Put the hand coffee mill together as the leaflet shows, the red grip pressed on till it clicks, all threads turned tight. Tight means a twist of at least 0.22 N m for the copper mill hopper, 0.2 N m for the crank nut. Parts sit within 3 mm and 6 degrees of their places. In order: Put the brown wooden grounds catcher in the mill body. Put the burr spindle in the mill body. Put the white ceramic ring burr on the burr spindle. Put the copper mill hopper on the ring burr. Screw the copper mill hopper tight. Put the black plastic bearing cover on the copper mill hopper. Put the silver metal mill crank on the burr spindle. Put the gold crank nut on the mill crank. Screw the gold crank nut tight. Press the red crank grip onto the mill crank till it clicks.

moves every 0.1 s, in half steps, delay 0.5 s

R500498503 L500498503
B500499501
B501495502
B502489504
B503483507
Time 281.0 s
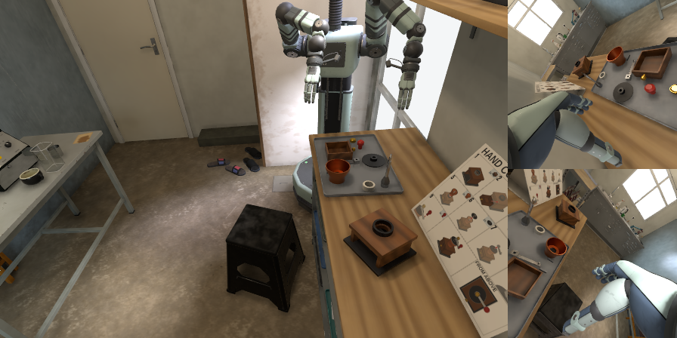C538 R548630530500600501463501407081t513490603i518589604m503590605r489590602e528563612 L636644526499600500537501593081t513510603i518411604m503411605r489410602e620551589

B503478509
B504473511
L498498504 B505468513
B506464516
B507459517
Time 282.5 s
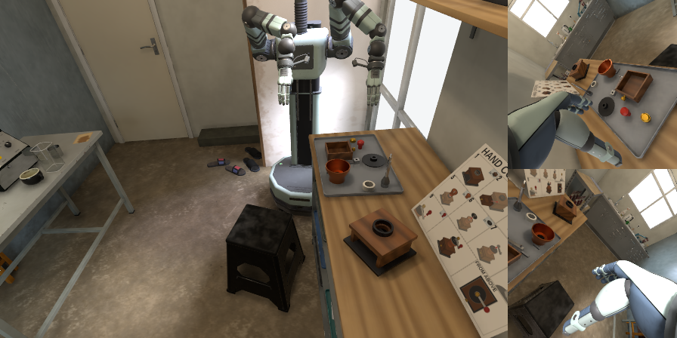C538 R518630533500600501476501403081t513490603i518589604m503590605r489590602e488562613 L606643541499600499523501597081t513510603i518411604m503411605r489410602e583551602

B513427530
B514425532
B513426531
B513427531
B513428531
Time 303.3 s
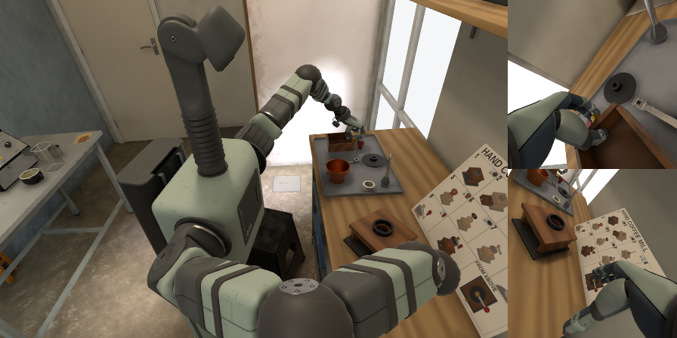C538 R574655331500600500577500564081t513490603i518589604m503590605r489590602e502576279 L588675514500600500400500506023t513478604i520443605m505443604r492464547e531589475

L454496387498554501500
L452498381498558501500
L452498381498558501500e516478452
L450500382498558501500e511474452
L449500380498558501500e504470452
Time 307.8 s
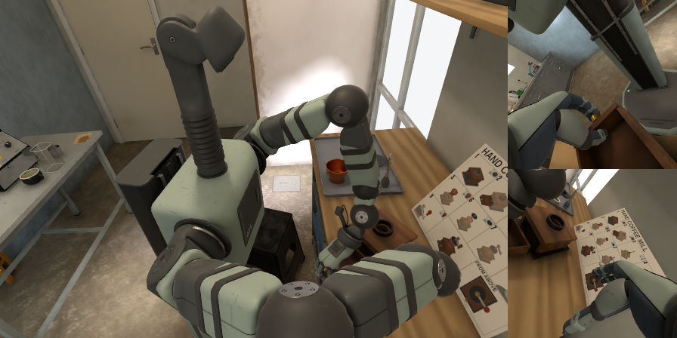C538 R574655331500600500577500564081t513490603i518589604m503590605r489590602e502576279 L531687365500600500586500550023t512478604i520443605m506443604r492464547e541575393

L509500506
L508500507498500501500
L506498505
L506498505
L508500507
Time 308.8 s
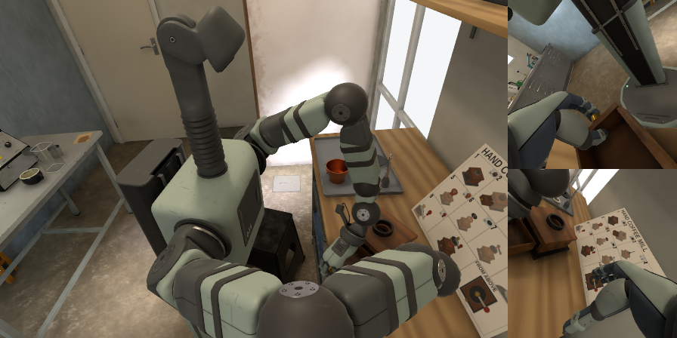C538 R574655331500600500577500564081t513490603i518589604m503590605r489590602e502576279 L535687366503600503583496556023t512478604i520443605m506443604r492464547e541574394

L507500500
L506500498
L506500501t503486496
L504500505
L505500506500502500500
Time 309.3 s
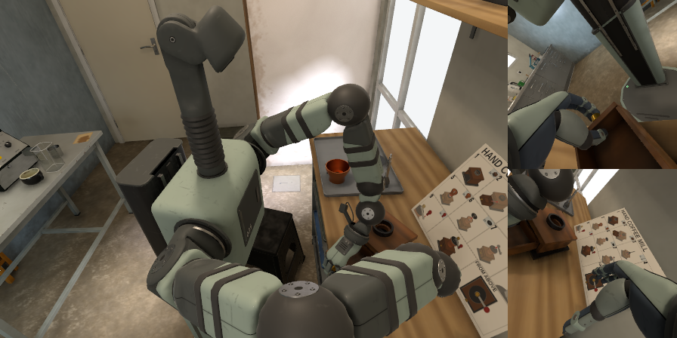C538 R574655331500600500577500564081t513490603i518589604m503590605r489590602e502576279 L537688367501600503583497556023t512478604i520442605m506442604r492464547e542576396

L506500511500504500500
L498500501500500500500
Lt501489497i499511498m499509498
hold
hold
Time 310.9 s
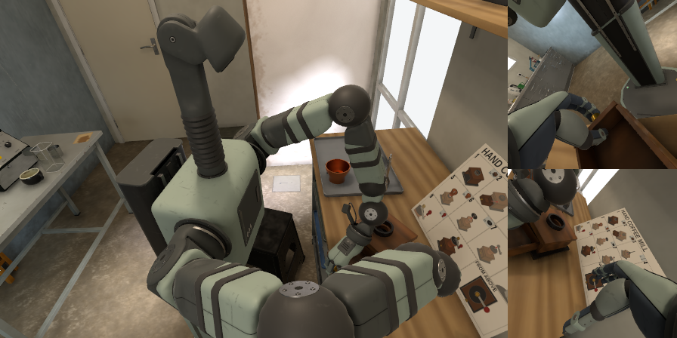C538 R574655331500600500577500564081t513490603i518589604m503590605r489590602e502576279 L538687367500600502584499554023t513478604i520442605m505443604r492464547e543576396

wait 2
L497498502498498501500
L497498502498494501500
L500498503498494501500
L504500505498496501500
L506502505497498502500
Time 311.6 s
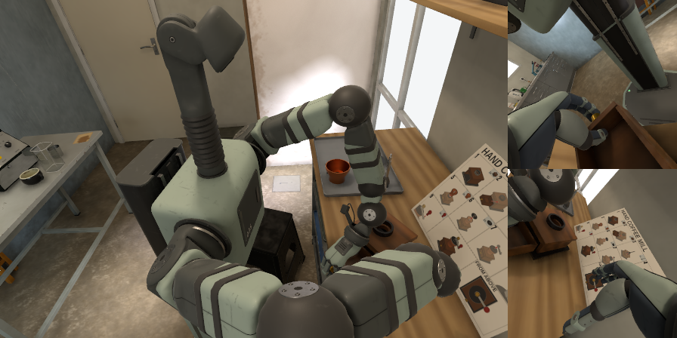C538 R574655331500600500577500564081t513490603i518589604m503590605r489590602e502576279 L535687366497600500585502552023t512478604i520442605m505443604r492464547e543577396

L509502506
L508502504
L507500500
L505498496
L504498499500502500500
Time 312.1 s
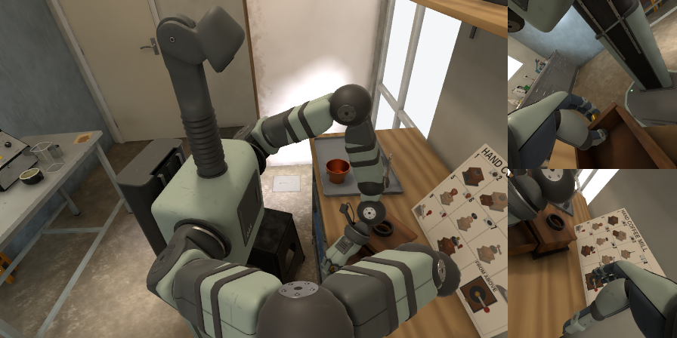C538 R574655331500600500577500564081t513490603i518589604m503590605r489590602e502576279 L536687367496600498583505555023t512478604i520442605m505442604r492464547e544577398

L504500505
L503500508500502500500
L503500508500504500500
L504498509
L504498509500504500500
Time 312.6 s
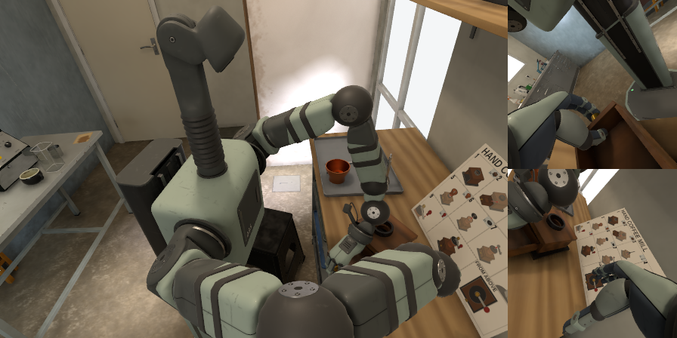C538 R574655331500600500577500564081t513490603i518589604m503590605r489590602e502576279 L538687366495600498583505555023t513477604i520442606m505442604r492464547e545578399

L506500511500504500500
L506500511500506500500
L506500511
L504500509499504498500
L506500508
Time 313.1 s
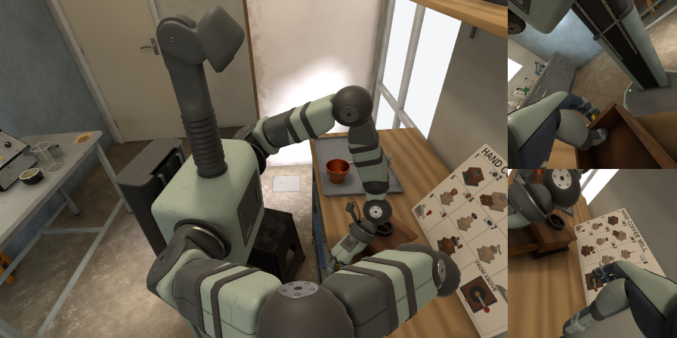C538 R574655331500600500577500564081t513490603i518589604m503590605r489590602e502576279 L539687368495600499585504553023t513477604i520442606m505442604r492464547e545578399

L506500508
L508500507
L508500507502500499500
L508500507
L508498507
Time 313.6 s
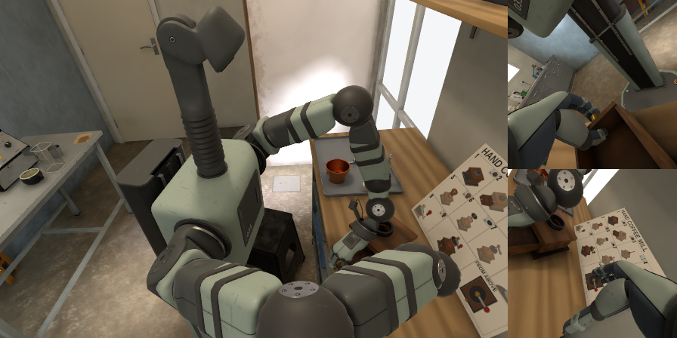C538 R574655331500600500577500564081t513490603i518589604m503590605r489590602e502576279 L541687370496600499587504549023t512477604i520442606m505442604r492464547e546579399

L508498507500502500500
L508500507
L506500505
L506500505
L508500507
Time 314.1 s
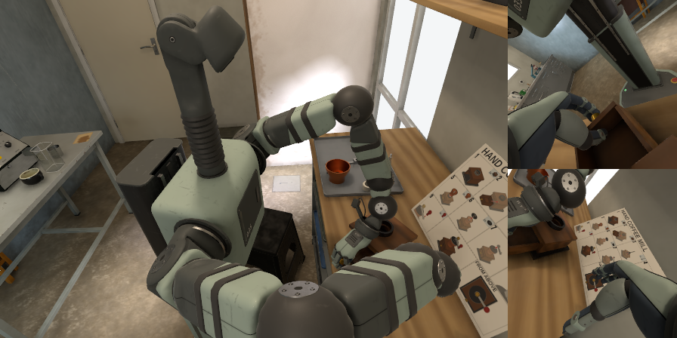C538 R574655331500600500577500564081t513490603i518589604m503590605r489590602e502576279 L544687372497600500587503549023t512477604i520442606m505442604r492464547e546579400

L508500507500500497500
hold
hold
hold
hold
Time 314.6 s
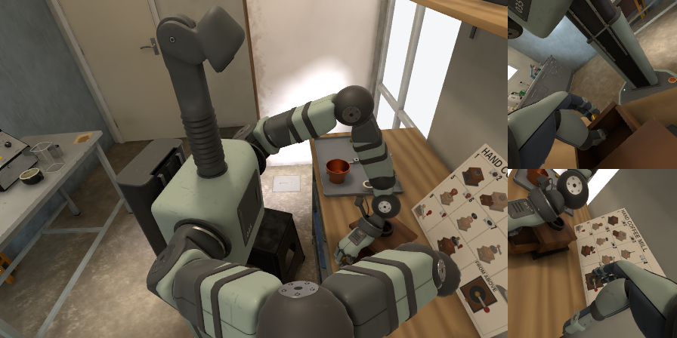C538 R574655331500600500577500564081t513490603i518589604m503590605r489590602e502575279 L547687373497600500588503548023t512477604i520442606m505442604r492464547e547580401

hold
Lt501493499i499505499m500503499
Lt500501500i500501500m500501500
Li500499500m500499500
L498498501
L500488500t500500499i500499500m500499500
L498476501t500501500i500499500m500499500
L498464501t500505500i500494500m500495500
L494458499t500509500i500491499m500491500r500501504
L484466495t500512501i500489500m500488501r500502505
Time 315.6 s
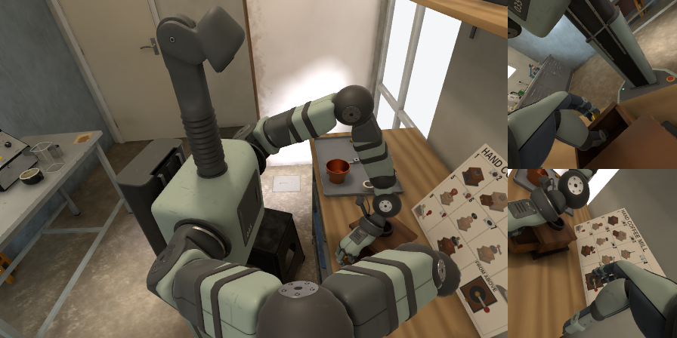C538 R574655331500600500577500564081t513490603i518589604m503590605r489590602e502576279 L547687374498600500588502548026t512479604i520441606m505441605r492464547e546579401

L470478487500502500500t501513501i500489500m500488501r500502507
L448488474499504498500t501513501i500489500m500488500
L430494465500506497500t500512500i500489500m500488500r500500503
L434502470500506497500t500509500r500500502
L451512479m500496500
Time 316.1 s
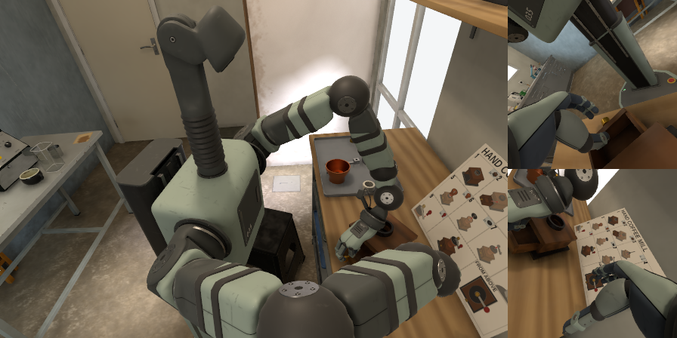C538 R574655331500600500577500564081t513490603i518589604m503590605r489590602e502575279 L546679373498600500588502548042t512487604i520432605m505432605r492465550e543573402

L474532489
L492550499
L502540506
L506518505
L506504505
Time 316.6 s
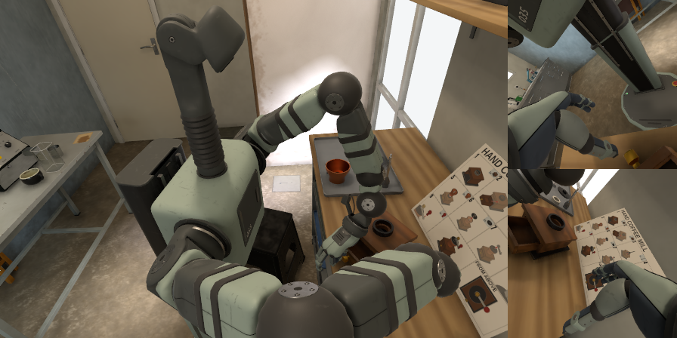C538 R574655330500600500577500564081t513490603i518589604m503590605r489590602e502575279 L532679366500600500589500545073t512503605i520418606m505417606r492467555e537569395

L505500506
L512500509
L518500511
L523500513
L524500515
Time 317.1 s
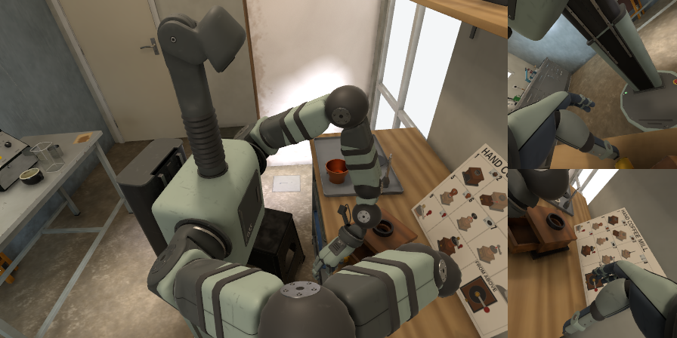C538 R574655331500600500577500564081t513490603i518589604m503590605r489590602e502575279 L532687366500600500589500545074t513504605i520418606m505417606r492467556e540575392

L525498513
L525498513
L525498513
L524500515
L520500513
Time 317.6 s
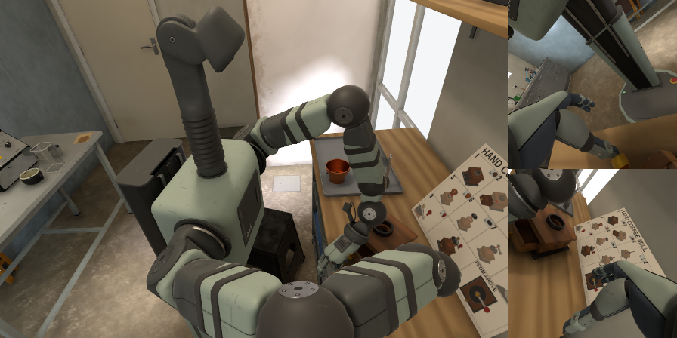C538 R574655331500600500577500564081t513490603i518589604m503590605r489590602e502576279 L537687369500600500589500545074t513504605i520418606m505417606r492467556e542576395

L513500510
L509500506
L505498504
L502498503
hold
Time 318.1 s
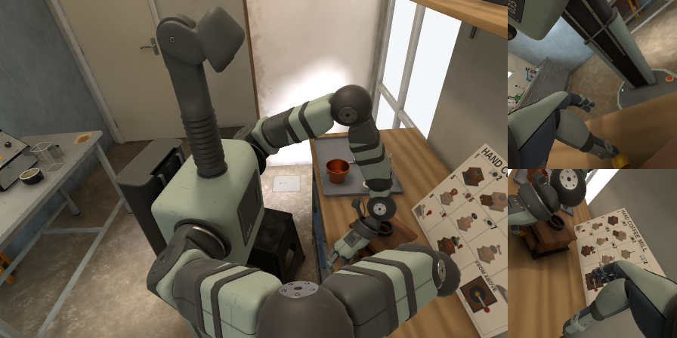C538 R574655331500600500577500564081t513490603i518589604m503590605r489590602e502576279 L544687372499600500589501545074t513504605i520418606m505417606r492467556e544578398

hold
hold
hold
L492498499
L485494497t500501499
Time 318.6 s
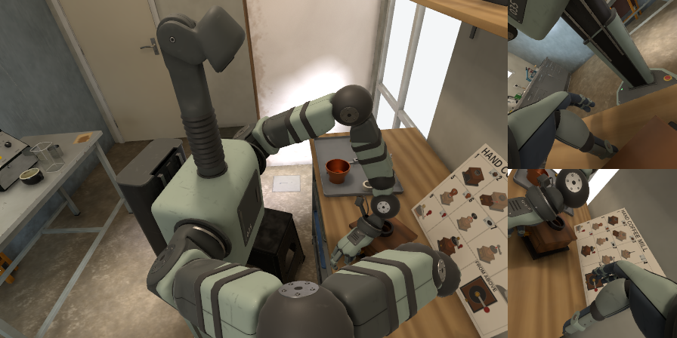C538 R574655331500600500577500564081t513490603i518589604m503590605r489590602e502575279 L546687373500600500589500545073t513504605i520418606m505417606r492467556e545578399

L482490493
L484486492
L486468495
L489450496
L490438497
L492436499
L494448499
L497462500500502500500
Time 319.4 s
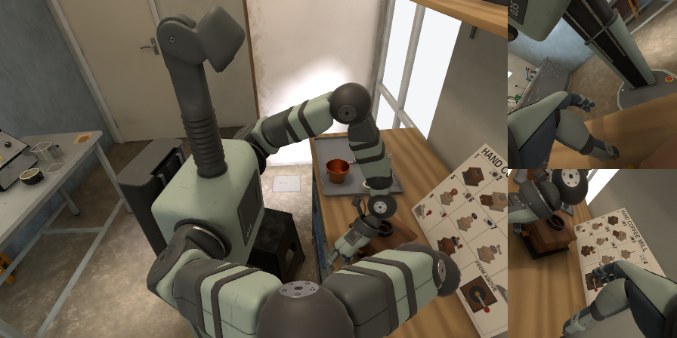C538 R574655331500600500577500564081t513490603i518589604m503590605r489590602e502575279 L543684372500600500589500545074t513504604i520418606m505417606r492467556e542574398

L497480500
hold
hold
hold
L509496516500494500500t500494501i500502500m500503500
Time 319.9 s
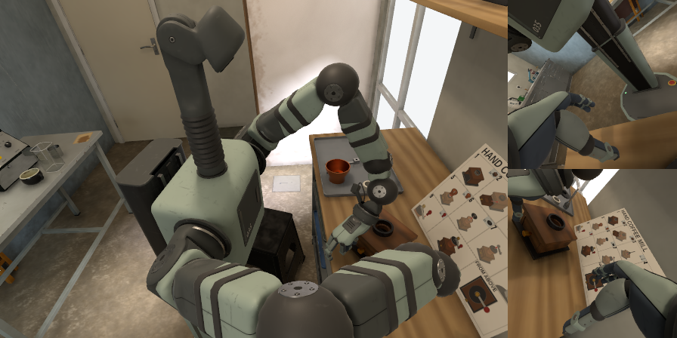C538 R574655331500600500577500564081t513490603i518589604m503590605r489590602e502575279 L541670371500600500589500545074t513504604i520418606m505417606r492467556e536565401

L521492534500488500500t500491501i500506500m500506500
L536488553500482500500t500488501i500509500m500509500
L547484568500478500500t500489500i500510500m500511500
L558480582500472500500t500490500i500510500m500511500
L566478593500468500500t500491500i500510500m500512500
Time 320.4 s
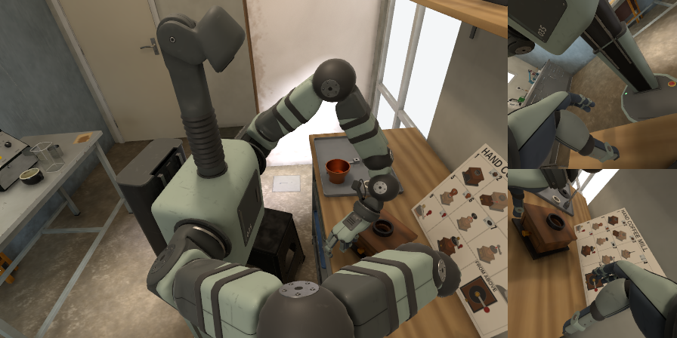C538 R574655330500600500577500564081t513490603i518589604m503590605r489590602e502576279 L542668372500600500589500545073t513504604i520418606m505418606r492467556e535563403

L570478598500466500500t500491500i500510500m500511500
L570478598500466500500t500498500i500505500m500505500
L570478598502466499500t500497500i500505500m500503500
L571476597502466499500t500499499i500503499m500502499
L571476597502466499500t500493499i500505499m500505499r500500499
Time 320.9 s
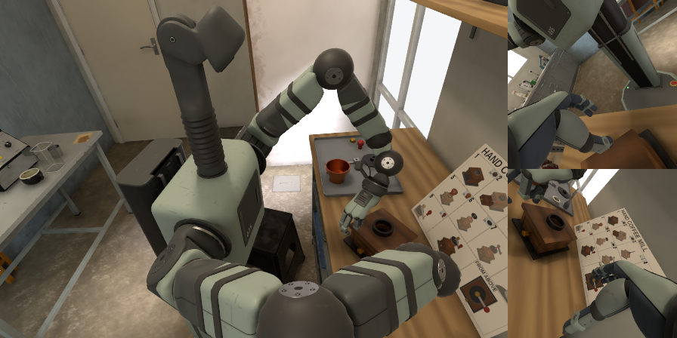C538 R574655331500600500577500564081t513490603i518589604m503590605r489590602e502576279 L556663391499600500576501564043t513488605i520433606m505433606r492467556e538562419

L568478596502466499500t500498500i500501500m500501500r500499500
L568478596500466500500t500495500i500502500m500502500
L570476595500466500500t500501500i500499500m500498500
L570478595502466499500i500499500
L570478595502466499500r500501500
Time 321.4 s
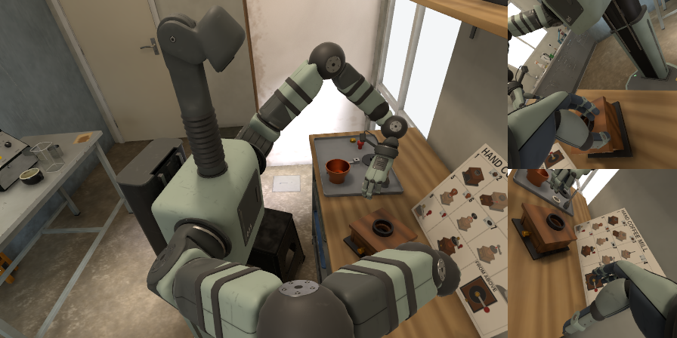C538 R574655331500600500577500564081t513490603i518589604m503590605r489590602e502576279 L573658414500600499555501584030t513483605i520440605m505440605r492467556e538564437

L566478590502468499500
L560482582502470499500
L541496557502478499500
L520508533502488499500
L507516512
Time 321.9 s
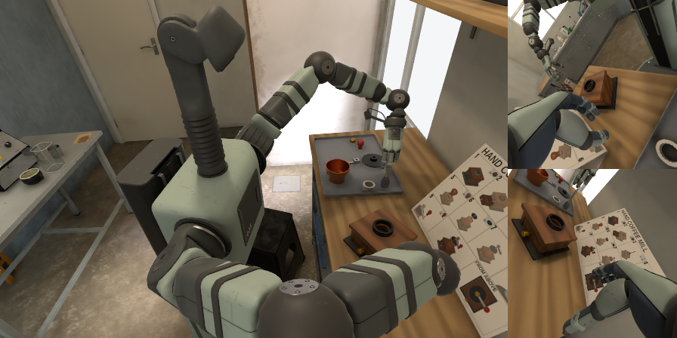C538 R574655331500600500577500564081t513490603i518589604m503590605r489590602e502576279 L595652443500600499523501597027t513481604i520441605m505441605r492466556e538579461

L501518502
L498520497
L496518498
L496510498
L496502498
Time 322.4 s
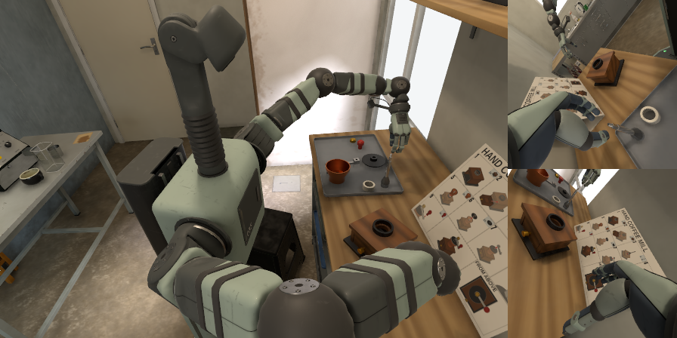C538 R574655331500600500577500564081t513490603i518589604m503590605r489590602e502576279 L605652458499600500506500600028t513481604i520441605m505440605r492467555e540591467

hold
hold
hold
hold
hold
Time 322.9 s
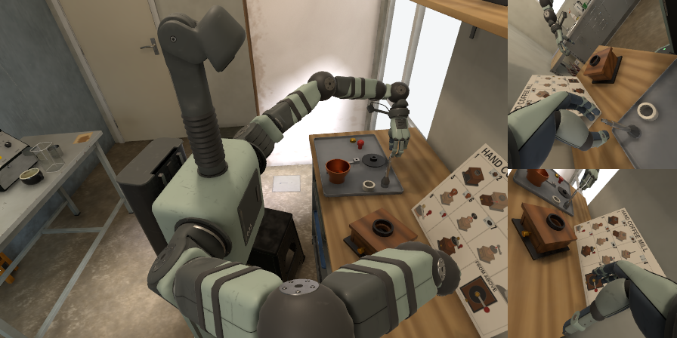C538 R574655331500600500577500564081t513490603i518589604m503590605r489590602e502576279 L605656458500600500506500600028t513481604i520441605m505440605r492467555e541593467

L494496495
hold
hold
L496498498500498500500
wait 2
L492504496
L489514496
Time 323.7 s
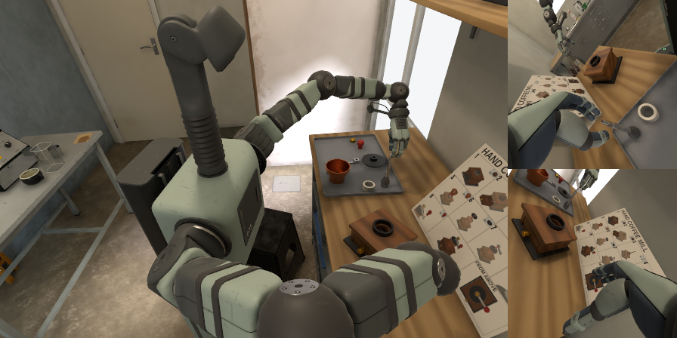C538 R574655331500600500577500564081t513490603i518589604m503590605r489590602e502576279 L605656457500600500506500600028t513481604i520441605m505440605r492467555e541592466

L491528494
L494538495
L496538498
L496532498
L496524498
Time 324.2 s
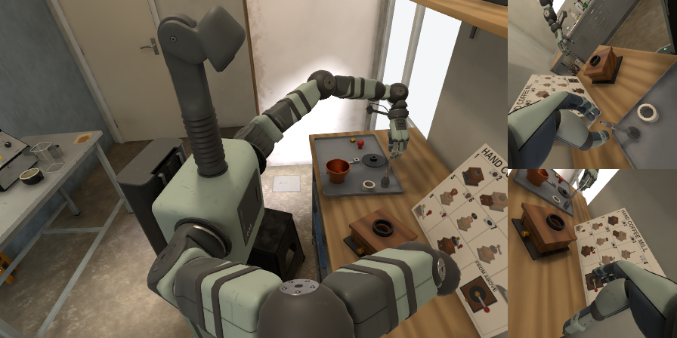C538 R574655331500600500577500564081t513490603i518589604m503590605r489590602e502576279 L604657457500600500505500600028t513481604i520441605m505440605r492467555e541592467

L496516498
hold
L496500498
hold
hold
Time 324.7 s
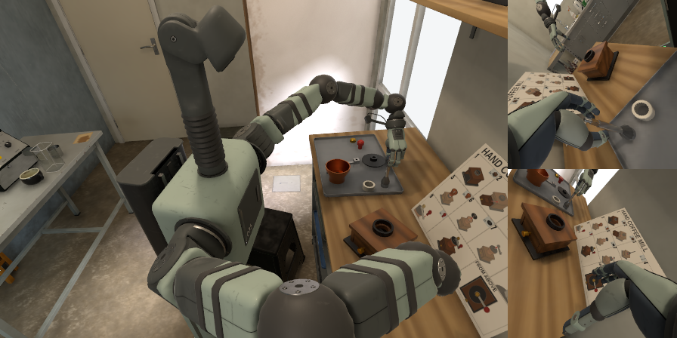C538 R574655331500600500577500564081t513490603i518589604m503590605r489590602e502576279 L604666456500600500505500600028t513481604i520441605m505440605r492467555e542596466

Lt500497500i500503500m500502500
Lt500495500i500505500m500504500
Li500505500m500504500
Lt500496500i500505500m500504500
Lt500496500i500505500m500504500
Li500505500m500504500
Lt500496500i500505500m500504500
Lt500496500i500505500m500504500
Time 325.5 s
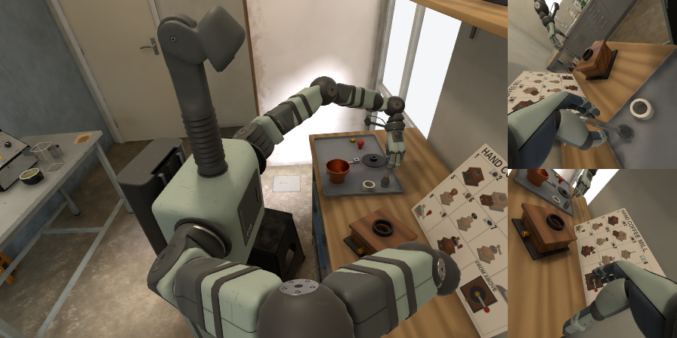C538 R574655331500600500577500564081t513490603i518589604m503590605r489590602e502576279 L604668456500600500505500600022t513478604i520444605m505443605r492467555e542597466

Lt500496500i500506500m500504500
Lt500501500m500504500
Li500500499m500504500
Lm500504500
Lm500505500
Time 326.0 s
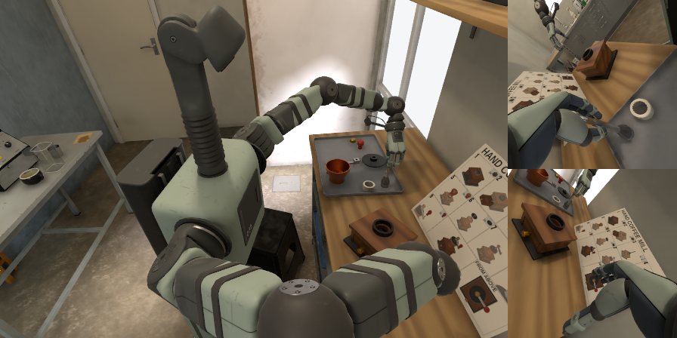C538 R574655331500600500577500564081t513490603i518589604m503590605r489590602e502576279 L604668456500600500505500600011t513473604i520451606m505449605r492467555e542597466

Lt500498500i499501500m500501500
Lt500493498i499504499m500501498r500500499
Lt501490497i499505499m500502498r500500497
Lt501491498i499504499
Lt501492498i499504499
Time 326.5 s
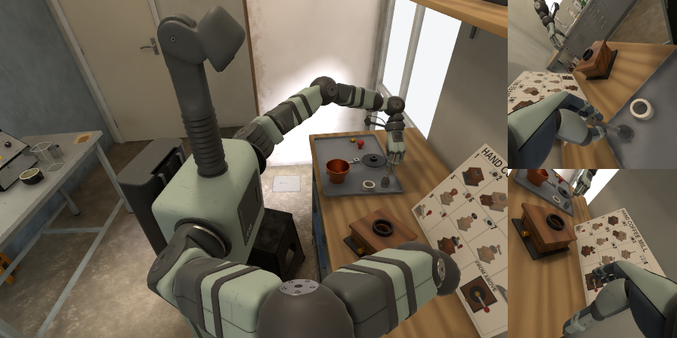C538 R574655331500600500577500564081t513490603i518589604m503590605r489590602e502576279 L604668456500600500505500600008t513474605i520453605m505454605r492467555e542597466

Lt501491497i499506498m500504498r500500498
Lr500500498
Lt501490497m500505498r500500498
Lr500500498
hold
